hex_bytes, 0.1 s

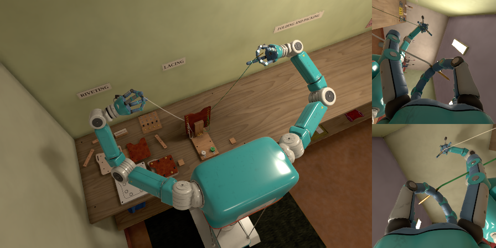R 291 759 842, -91 -15 -39, 27 49 -83, 0, tips 0 -6 111, 79 0 120, 0 7 112, -79 0 121. L -218 760 629, 90 -14 41, -42 -49 76, 0, tips 0 6 111, 79 0 120, 0 -7 111, -80 0 120. Base. Camera 1379, -4 84 54, 100 5 0

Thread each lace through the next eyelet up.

6A77937F885D75E7F5FFF8008008008008008008008008008008008006A986F7FA7A175C801FFF800800800800800800800800800800800800800800800
